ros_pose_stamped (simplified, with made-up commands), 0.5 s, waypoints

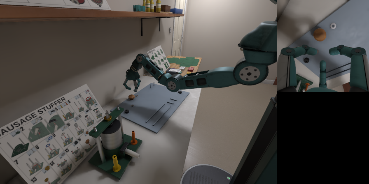R 690 -84 958, 0 1 -100, -96 -29 0, 38, tips 0 -27 137, 24 14 137, -23 14 136. Base. Camera 238 673 1414, 42 -77 -47, -89 -46 -5
pose: {position: {x: 0.6902, y: -0.0837, z: 0.9579}, orientation: {x: -0.804, y: 0.594, z: 0.004, w: 0.002}}
gripper: {position: 0.0376}
thumb: {thumb_x: 0.0000, thumb_y: -0.0269, thumb_z: 0.1365}
index: {index_x: 0.0237, index_y: 0.0137, index_z: 0.1366}
middle: {middle_x: -0.0234, middle_y: 0.0135, middle_z: 0.1362}
base: {forward: 0.0000, left: 0.0000, turn_left: 0.000}

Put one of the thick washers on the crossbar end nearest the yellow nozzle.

pose: {position: {x: 0.7121, y: -0.1592, z: 0.9022}, orientation: {x: -0.713, y: 0.701, z: 0.001, w: 0.003}}
thumb: {thumb_x: 0.0000, thumb_y: -0.0268, thumb_z: 0.1366}
index: {index_x: 0.0238, index_y: 0.0136, index_z: 0.1365}
middle: {middle_x: -0.0234, middle_y: 0.0138, middle_z: 0.1362}
